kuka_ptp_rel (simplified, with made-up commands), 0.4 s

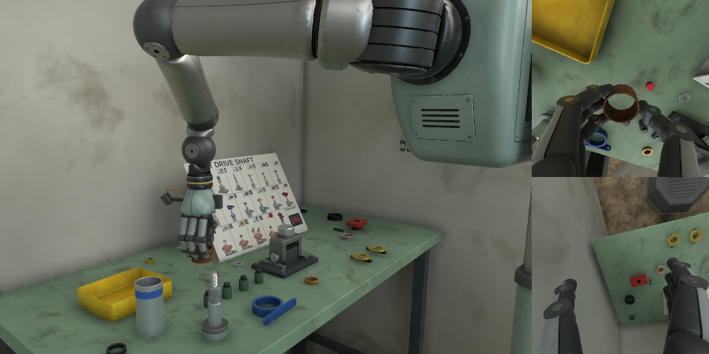R joints -16 120 3 101 -69 25 21, 434 -537 307, 0 0 -100, 0 100 0, 126, tips 0 -75 145, 23 74 147, 0 74 147, -23 74 147. L joints 98 33 -126 90 -59 7 -92, 556 232 99, 0 -1 -100, 51 -86 0, 44, tips 0 32 144, 23 -18 146, 0 -29 146, -23 -19 146. Torso joints 750. Base. Camera -249 747 423, 74 -66 -16, -66 -75 0

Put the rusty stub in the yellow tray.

R: PTP_REL {A1 0.15, A2 0.01, A3 0.00, A4 0.18, A5 -0.07, A6 -0.05, A7 0.13}
L: PTP_REL {A1 0.14, A2 1.21, A3 -0.57, A4 -0.95, A5 0.28, A6 0.53, A7 -2.04}
L: GRIP(28.8)
